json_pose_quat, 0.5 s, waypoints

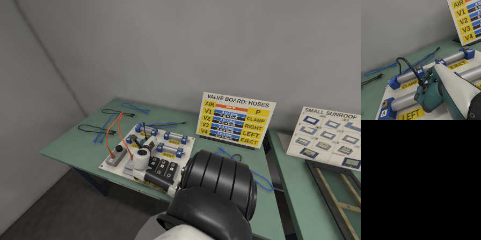R 445 -446 58, 77 -31 -55, -37 -93 1, 0, tips 21 38 103, 18 59 108, 7 45 62, -10 43 55, -22 42 51. Base. Head -64 40. Camera 30 -79 661, 32 -69 -65, -90 -43 1
{"arm": {"position": [0.445, -0.446, 0.058], "rotation": [0.094, 0.865, -0.163, 0.464], "gripper": 0.000, "thumb": [0.021, 0.038, 0.103], "index": [0.018, 0.059, 0.108], "middle": [0.007, 0.045, 0.062], "ring": [-0.010, 0.043, 0.055], "little": [-0.022, 0.042, 0.051]}, "base": [0.000, 0.000, 0.000], "head": [-1.125, 0.706]}

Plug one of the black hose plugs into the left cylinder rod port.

{"arm": {"position": [0.443, -0.445, 0.056], "rotation": [0.090, 0.868, -0.169, 0.459], "thumb": [0.020, 0.047, 0.099], "index": [0.020, 0.047, 0.102], "middle": [0.007, 0.045, 0.063]}}
